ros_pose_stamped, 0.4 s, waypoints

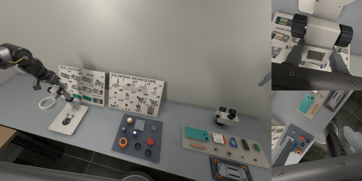R 391 -409 1371, 0 0 -100, -77 -64 0, 110. L 577 572 1091, 26 -3 -97, 12 99 0, 50. Base. Head 7 48. Camera 129 10 1626, 66 8 -75, 12 -99 0
right_pose: {position: {x: 0.3910, y: -0.4089, z: 1.3711}, orientation: {x: 0.906, y: -0.423, z: -0.001, w: 0.002}}
right_gripper: {position: 0.1100}
left_pose: {position: {x: 0.5770, y: 0.5722, z: 1.0909}, orientation: {x: 0.061, y: 0.989, z: -0.008, w: 0.131}}
left_gripper: {position: 0.0505}
base: {forward: 0.0000, left: 0.0000, turn_left: 0.000}
head: {pan: 0.120, tilt: 0.846}

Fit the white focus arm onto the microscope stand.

right_pose: {position: {x: 0.3904, y: -0.4093, z: 1.3712}, orientation: {x: 0.906, y: -0.423, z: 0.000, w: 0.002}}
left_pose: {position: {x: 0.5765, y: 0.5710, z: 1.0717}, orientation: {x: 0.061, y: 0.990, z: -0.008, w: 0.128}}
left_gripper: {position: 0.0405}
